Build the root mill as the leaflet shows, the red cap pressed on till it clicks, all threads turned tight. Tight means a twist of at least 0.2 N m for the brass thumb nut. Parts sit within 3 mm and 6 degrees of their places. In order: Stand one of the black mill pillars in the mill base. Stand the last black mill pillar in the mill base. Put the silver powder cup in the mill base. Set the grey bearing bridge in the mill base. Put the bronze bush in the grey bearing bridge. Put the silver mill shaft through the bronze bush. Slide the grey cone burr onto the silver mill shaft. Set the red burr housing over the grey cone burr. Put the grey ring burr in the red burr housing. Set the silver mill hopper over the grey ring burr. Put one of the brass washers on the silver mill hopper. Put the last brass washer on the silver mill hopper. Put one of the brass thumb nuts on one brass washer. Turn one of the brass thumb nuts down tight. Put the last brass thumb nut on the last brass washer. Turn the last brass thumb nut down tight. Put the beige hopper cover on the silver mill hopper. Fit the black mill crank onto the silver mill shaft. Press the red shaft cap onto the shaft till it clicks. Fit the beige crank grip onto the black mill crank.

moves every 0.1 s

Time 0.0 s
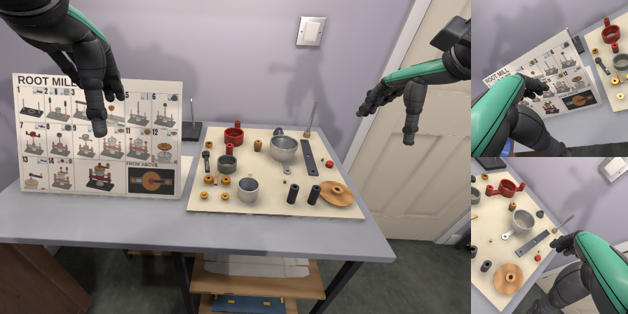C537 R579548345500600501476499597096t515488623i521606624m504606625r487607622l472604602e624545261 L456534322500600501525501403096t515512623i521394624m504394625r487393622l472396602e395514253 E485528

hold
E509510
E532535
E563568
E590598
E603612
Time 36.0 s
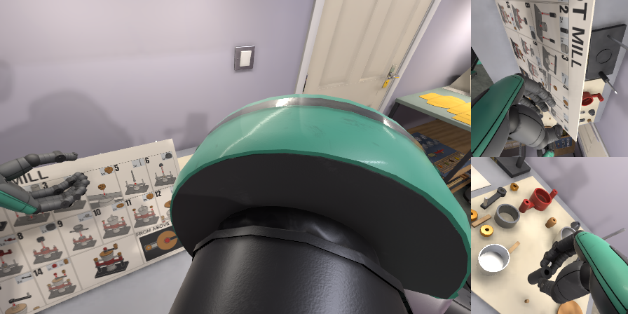C538 R534610364500600499439500579013t516531624i524560625m505557625r490543556l478541551e578575267 L425571326553517583505402517030t515476624i521431626m504431625r488430622l472428609e419549208 E427538

R450478508500496500500e484531536
R449481508500496500500e490519539
R448484508499497501500t500512497i498492497m501495498
R448486508499497501500
R448487508500496500500
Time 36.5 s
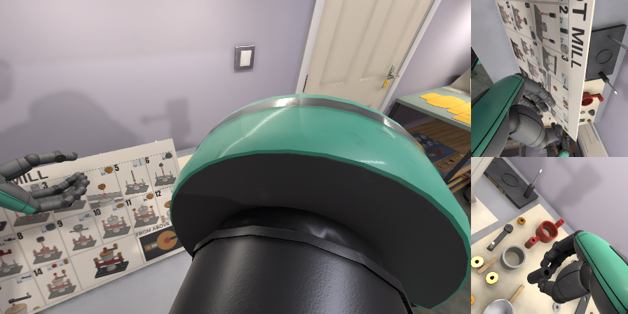C538 R507601368499600498434501575013t515530624i524560625m507557625r490543556l478541551e573584288 L425571326553517583505402517030t515476624i521431626m504431625r488430622l472428609e419549208 E427538

R447487508500496500500
R447488508500497501500
R447489508500497501500
R447488507500497500500
R448487507500497500500
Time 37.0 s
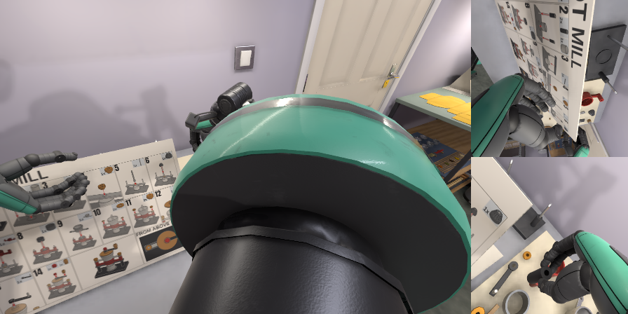C538 R480595373500600498430501571013t515530624i524559625m507557625r490543556l478541551e564582314 L425571326553517583505402517030t515476624i521431626m504431625r488430622l472428609e419549208 E427538

R448486507500497501500
R448486507500497501500e472480544
R448485507500496501500e471475542
R448484506500496501500e470471540
R448485506500497501500
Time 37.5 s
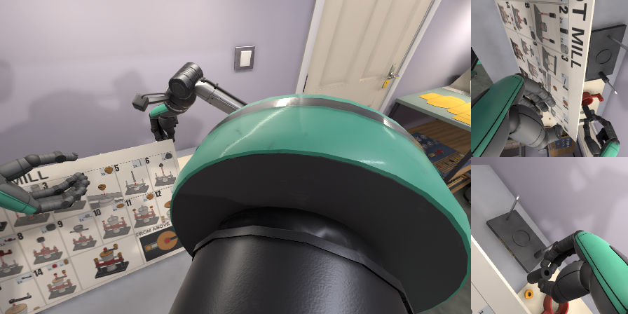C538 R453588376500600497425502566013t515530624i524559625m507557625r490543556l478541551e549571337 L425571326553517583505402517030t515476624i521431626m504431625r488430622l472428609e419549208 E427538

R447485505500497501500
R447486505500497501500
R448487506500497501500t502513496m499495498e469433527
R450490505500497501500e467417520
R453492505500497502500e460412509
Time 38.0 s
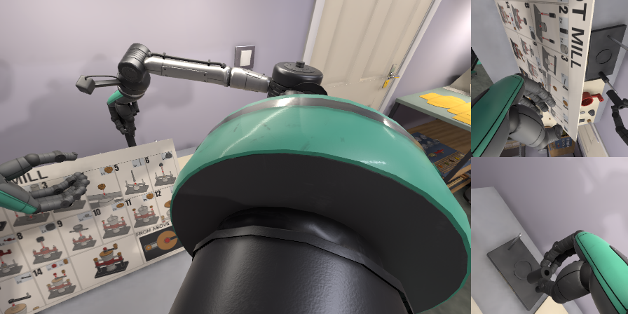C538 R427582380501600497422502562013t515530624i524560625m506557625r490543556l478541551e532539352 L425571325553517583505402517030t515476624i521431626m504431625r488430622l472428609e419549208 E427538

R452495506499497502500e451422498
R448500505499497502500e442445492
R448508502
R453514501500498502500
R467516501
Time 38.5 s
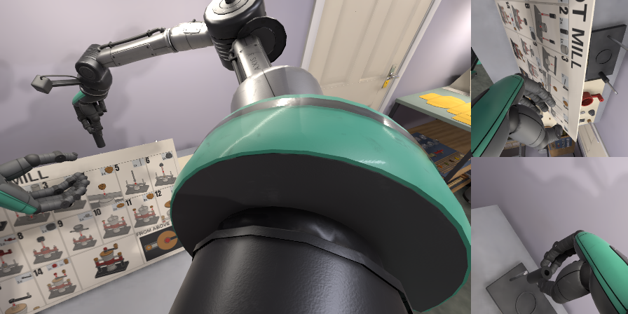C538 R402585382500600497419502559013t515530624i524560625m506557625r490543556l478541551e504514349 L425571326553517583505402517030t515476624i521431626m504431625r488430622l472428609e420549208 E427538

R482515500
R494510500
hold
R501500499
hold
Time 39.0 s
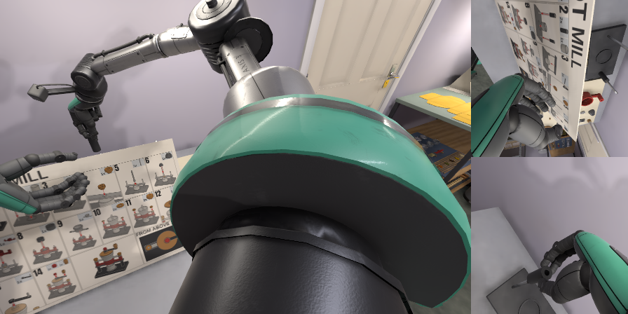C538 R399588382499600497419501559013t515530624i524560625m506557625r490543556l478541551e498515348 L425571326553517583505402517030t515476624i521431626m504431625r488430622l472428609e419549208 E427538

hold
R500501500
R501501500
R502502500501500500500
R502503500502500500500
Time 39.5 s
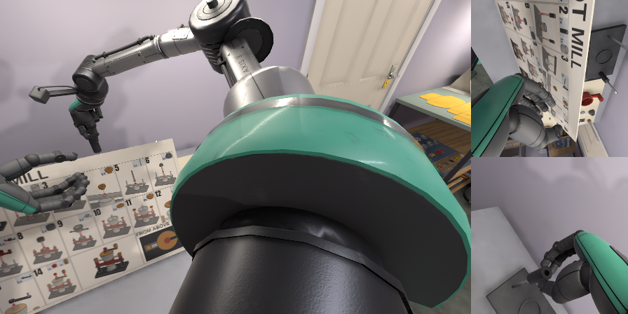C538 R400589382499600497419500559013t515530624i524560625m506557625r490543556l478541551e499515348 L425571326553517583505402517030t515476624i521431626m504431625r488430622l472428609e419549208 E427538

R502504500
R501504500
R501505499
R500505499
R500504499
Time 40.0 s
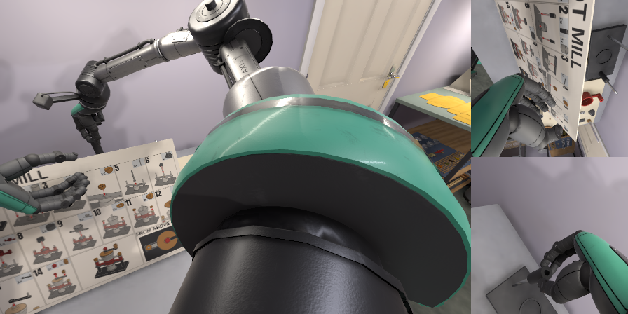C538 R400592382499600498419500559013t515530624i524560625m506557625r490543556l478541551e498516348 L425571326553517583505402517030t515476624i521431626m504431625r488430622l472428609e419549208 E427538

R500503500
hold
hold
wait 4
R501499499
hold
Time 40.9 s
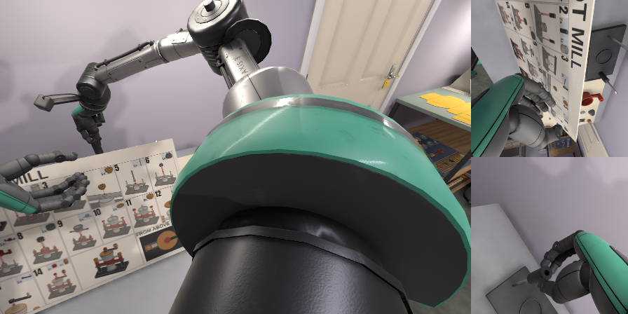C538 R400593382499600498419500559013t515530624i524560625m506557625r490543556l478541551e498516349 L425571326553517583505402517030t515476624i521431626m504431625r488430622l472428609e419549208 E427538

hold
R501499498502500500500
R501500497503500501500
R501502497503500501500
R502506498502500501500
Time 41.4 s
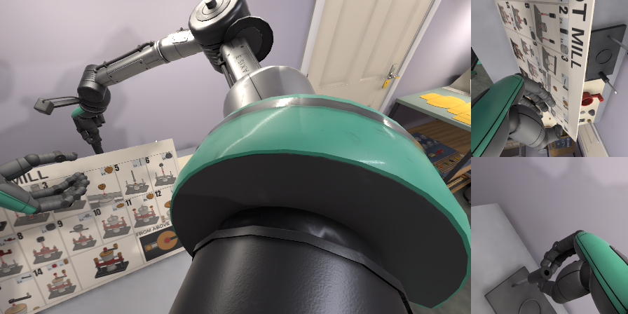C538 R401593381498600502419497559013t515530624i524560625m506557625r490543556l478541551e499515348 L425571326553517583505402517030t515476624i521431626m504431625r488430622l472428609e419549208 E427538

R500507500500500500500
R499509501498500499500
R499513502497500498500
R499517501
R500522501
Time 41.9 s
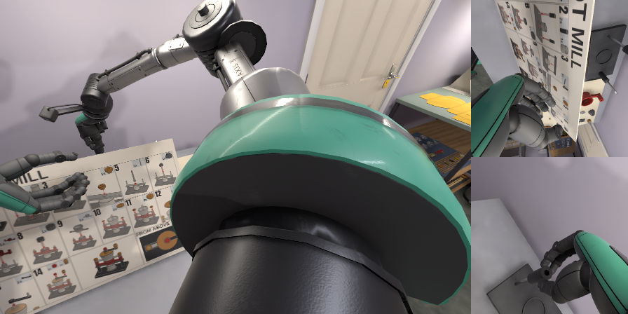C538 R400599382499600499419500559013t515530624i524560625m506557625r490543556l478541551e496517348 L425571326553517583505402517030t515476624i521431626m504431625r488430622l472428609e419549208 E427538

R501526500
R501528500
R500528499
R500526499
R501523499
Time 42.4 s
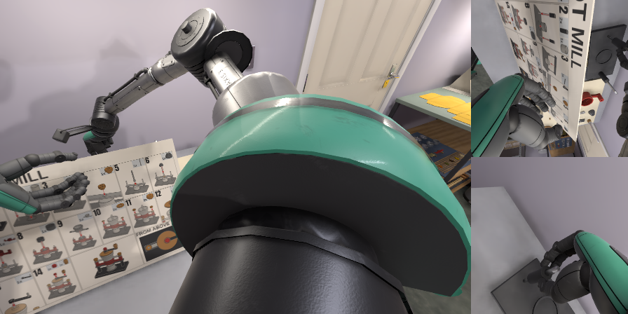C538 R400613382500600499419500559013t515530624i524560625m506557625r490543556l478541551e490522348 L425571325553517583505402517030t515476624i521431626m504431625r488430622l472428609e419549208 E427538

R501520499e489506497
R500518500e486502494
R500514500e488502495
R500509499e495503498
R501504499e497501499
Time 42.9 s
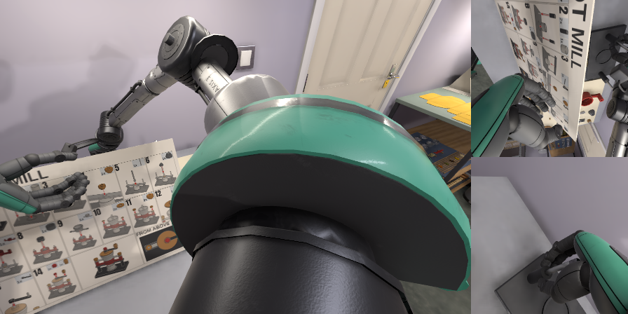C538 R400622382499600499419500559013t515531624i524560625m506557625r490543556l478541551e485525346 L425571326553517583505402517030t515476624i521431626m504431625r488430622l472428609e420549208 E427538

R501501500499500500500
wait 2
R500500499
Rt501509498i499494498m500497499
Rt500503499i500498499m500499499
Rt500499500i500501500m500501500
Rt500499500i500501500m500501500
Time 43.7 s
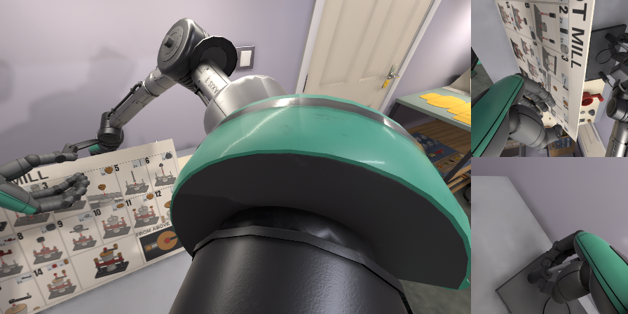C538 R400623382499600499419500559016t515529624i524561625m506559625r490543556l478541551e485525346 L425571326553517583505402517030t515476624i521431626m504431625r488430622l472428609e419549208 E427538

Rt500498500i500502500m500502500
Rt500498500i500502500m500502500
Rt500495500i500506500m500507500r500499501l500499501
Rt500490500i500511500m500516500r500500503l501498503
Rt500485500i500515500m500518500r500499504l500498505
Rt500483500i500517500m500518500r500497505
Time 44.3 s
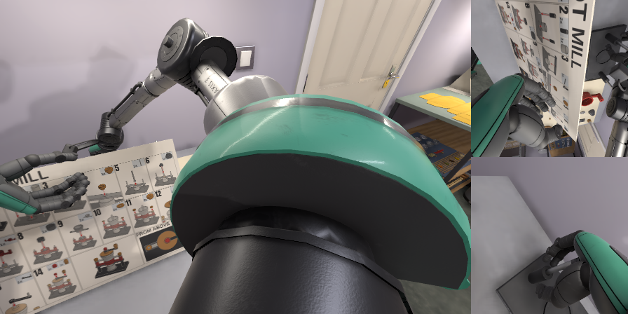C538 R400623382500600499419500559041t515518624i524574625m506575625r490543559l479539554e485525346 L425571326553517583505402517030t515476624i521431626m504431625r488430622l472428609e419549208 E427538

Rt500487500i500514500m500513500r500498505
Rt500493500r500499505l501500502
hold
Rr500500502l501500502
Rr500500501l500500502
hold
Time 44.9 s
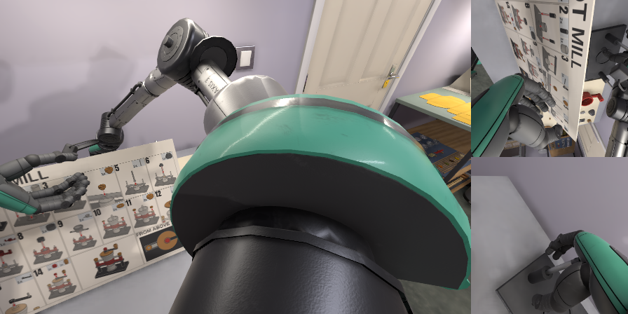C538 R400623382499600499419500559067t514506624i524587625m506587625r490540566l478539559e485525346 L425571326553517583505402517030t515476624i521431626m504431625r488430622l472428609e419549208 E427538

Rl500500501
hold
R500498500
R500493500
R500486500
R500475500
R500467500
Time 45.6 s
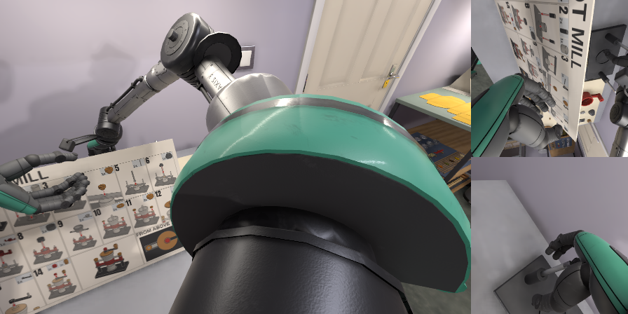C538 R400617382499600499419500559067t514506624i524587625m506587625r490540566l479539559e487523347 L425571326553517583505402517030t515476624i521431626m504431625r488430622l472428609e420549208 E427538

R500462499
R502462499
R506465499
R513469498
R528473497497497500500
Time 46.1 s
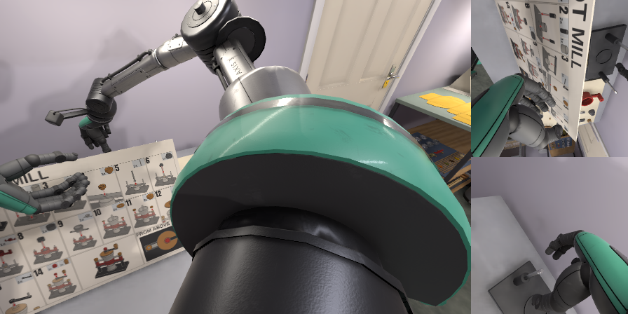C538 R403599382499600499419500559067t514506624i524587625m506587625r490540566l479539559e497515348 L425571326553517583505402517030t515476624i521431626m504431625r488430622l472428609e420549208 E427538

R542478496493493500500
R550489496492491500500
R552497496492491500500
R545503495494491500500
R536505493496492501500e544586495
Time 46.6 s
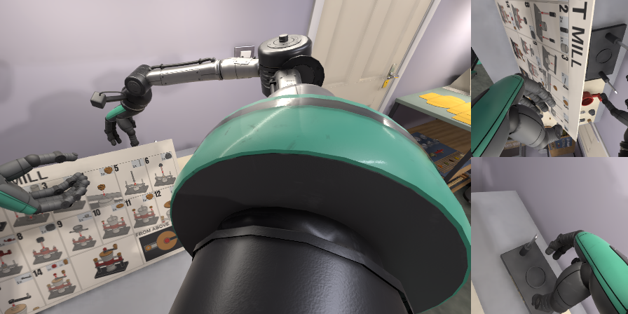C538 R425594379499599488412504547067t515506624i524588625m506587625r490540566l479539559e528533353 L425571326553517583505402517030t515476624i521431626m504431625r488430622l472428609e419549208 E427538

R531506493497493500500e532581486
R537508496499493500500e526566480
R545509495500491500500
R554512494501490500500
R557512492502490500500
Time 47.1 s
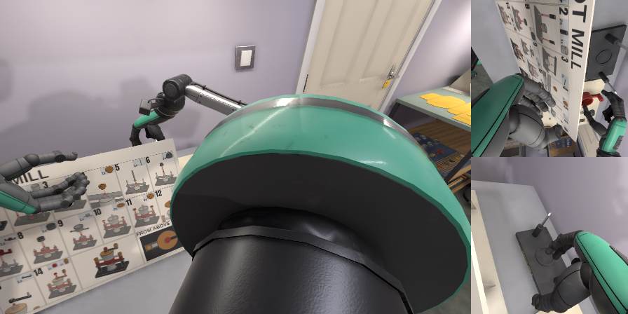C538 R446598375498599486406503534067t515506624i524588625m506587625r490540566l479539559e545567342 L425571325553517583504402517030t515476624i521431626m504431625r488430622l472428609e420549208 E427538

R557512491503490500500
R556511489504490499500e534520463
R556511487504490499500e533514462
R555511485504489500500e531511460
R555511484504489500500
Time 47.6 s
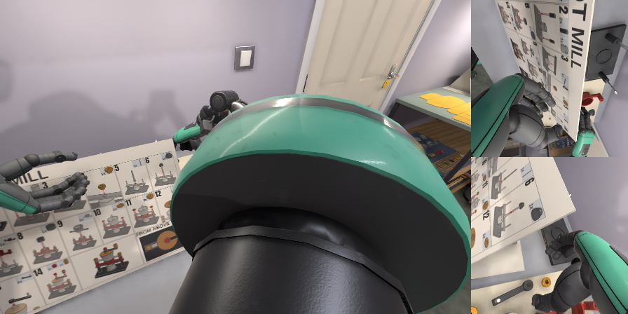C538 R474604369499600493401500517067t515506624i524588625m506587625r490540566l479539559e561579321 L425571326553517583505402517030t515476624i521431626m504431625r488430622l472428609e419549208 E427538

R555511482503490499500
R554511481503490499500
R553513480503490499500
R552514480502489499500
R552516480501489499500e512500459
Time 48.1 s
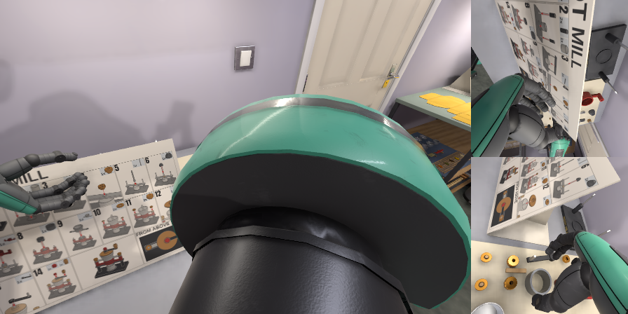C538 R500610359499600500400499499067t515506624i524588625m506587625r490540566l479539559e573581298 L425571326553517583505402517030t515476624i521431626m504431625r488430622l472428609e419549208 E427538

R549519481501491499500
R543524483500494499500
R533526487499496499500
R518522493
R507515498
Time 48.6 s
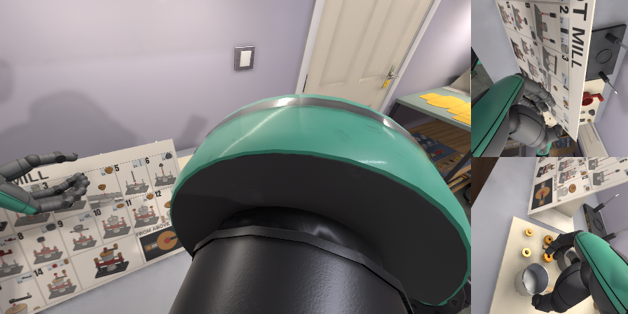C538 R519621352500600500401500488067t515506624i524588625m506587625r490540566l479539559e575581283 L425571326553517583505402517030t515476624i521431626m504431625r488430622l472428609e419549208 E427538

R501507500
hold
hold
R501502500
R501505500
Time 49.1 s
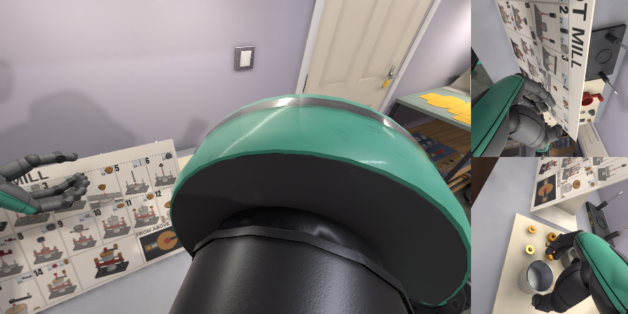C538 R519624352500600500401500488067t515506624i524588625m506587625r490540566l479539559e575582282 L425571326553517583505402517030t515476624i521431626m504431625r488430622l472428609e419549208 E427538

R500510501
R500512501
R500511500
R501507500501500500500
R500504500
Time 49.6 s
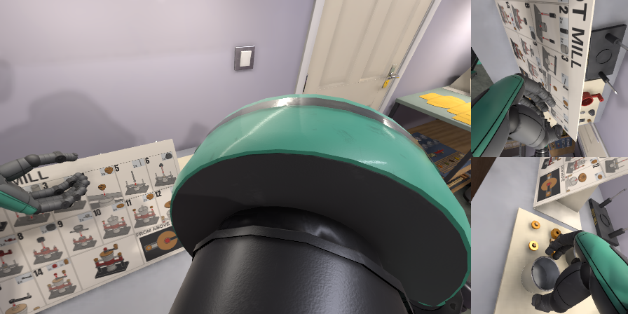C538 R519629352500600500401500488067t515506624i524588625m506587625r490540566l479539559e574583282 L425571326553517583505402517030t515476624i521431626m504431625r488430622l472428609e419549208 E427538

R500501500
hold
hold
Rt500505500i500494500m500495500
hold
Rt500505500i500495500m500495500
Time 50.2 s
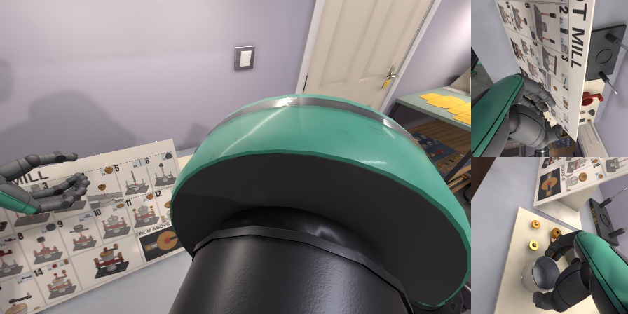C538 R519629352500600500401500488058t515510624i524582625m506583625r490540566l479539559e574583282 L425571326553517583505402517030t515476624i521431626m504431625r488430622l472428609e419549208 E427538

Rt500505500i500495500m500495500
Ri500495500m500495500
Rt500504500i500495500m500495500
Rt500499500i500501500m500498500
Rt501505500i499498500
Rt501512499i499495500m500496499r500500497l500501498
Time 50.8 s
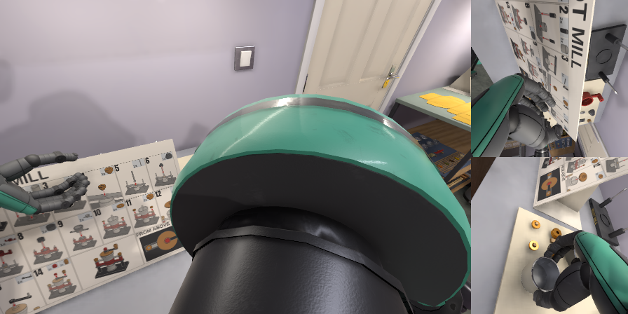C538 R519629352500600500401500488052t515512624i524579625m506578625r490540566l479539559e574583282 L425571326553517583505402517030t515476624i521431626m504431625r488430622l472428609e419549208 E427538

Rt501516498i499493499m500494498l501500497
Rr500500497l501501497
Rt501515498i499491499m500492498r500500497l501501498
Rr500500497l500500498
Rr500500497l500500498
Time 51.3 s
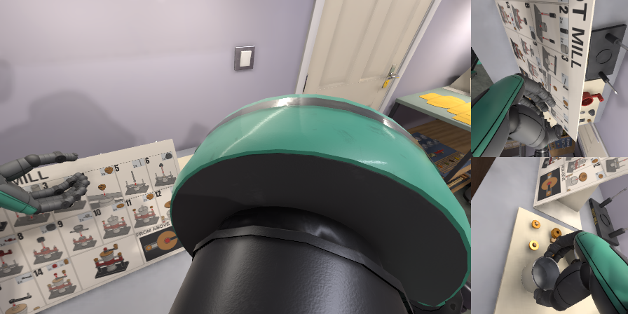C538 R519629352500600500401500488049t515514624i524578625m506578625r490540561l479540555e574583282 L425571326553517583505402517030t515476624i521431626m504431625r488430622l472428609e419549208 E427538

hold
Rm500493499r500501497l500501498
hold
hold
R500498500t500515498r500501498l500501498
R500496500
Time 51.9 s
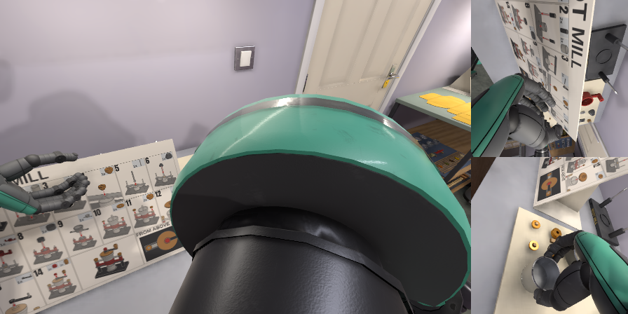C538 R519629352500600500401500488049t515514624i524578625m506578625r490541557l478541552e574583282 L425571326553517583505402517030t515476624i521431626m504431625r488430622l472428609e419549208 E427538

R500492500
R500488499r499502499
R500488499
R500490500
R500494500
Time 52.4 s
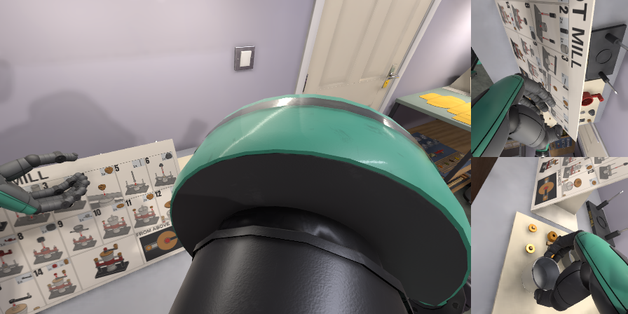C538 R519624352500600501401500488049t514514624i524578625m506578625r490543555l478542551e575582282 L425571326553517583505402517030t515476624i521431626m504431625r488430622l472428609e419549208 E427538

R500497500
hold
hold
R498494501
R494487502
R483480506
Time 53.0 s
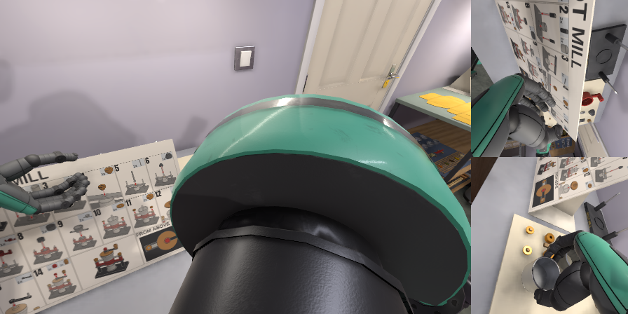C538 R518621352500600501401500488049t514514624i524578625m506578625r490543555l478542551e575581283 L425571326553517583505402517030t515476624i521431626m504431625r488430622l472428609e419549208 E427538

R471476511
R460479517500500501500
R454485520500499501500
R450490522
R449493522501500501500
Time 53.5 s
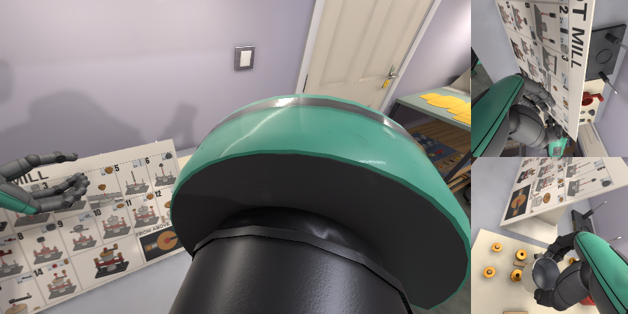C538 R498612361500600500401500487049t514514624i524578625m506578625r490543555l478542551e570582302 L425571326553517583505402517030t515476624i521431626m504431625r488430622l472428609e419549208 E427538

R449495522501500502500
R449496521
R449496521501500502500
R449497521
R448497520
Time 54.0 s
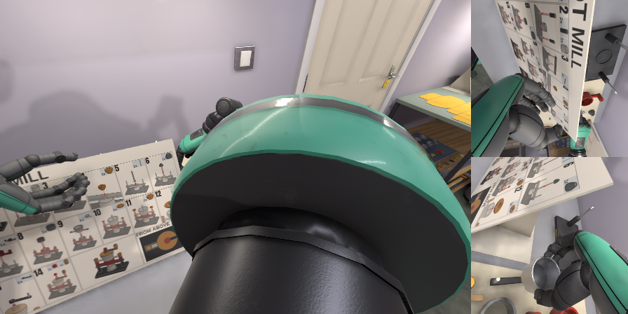C538 R472610372498600501401498487049t514514624i524578625m506578625r490543555l478542551e556581324 L425571326553517583505402517030t515476624i521431626m504431625r488430622l472428609e419549208 E427538

R448497520501499502500e469486536
R448497519
R448498518
R447500518502500502500
R448504518
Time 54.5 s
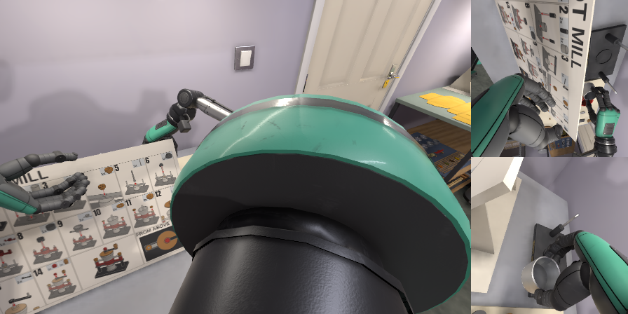C538 R445609382497600501401497485049t514514624i524578625m506578625r490543555l478542551e538572342 L425571326553517583505402517030t515476624i521431626m504431625r488430622l472428609e419549208 E427538

R450508519
R452513520501500503500
R456518519
R462523514501500502500
R474521508
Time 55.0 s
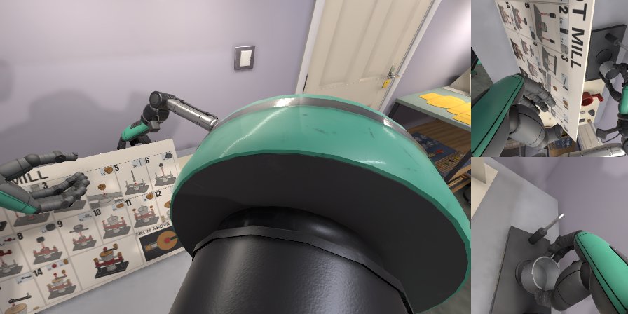C538 R422617392495600502401495485049t514514624i524578625m506578625r490543555l478542551e513571346 L425571326553517583505402517030t515476624i521431626m504431625r488430622l472428609e419549208 E427538

R486516503
R495509500
hold
hold
hold
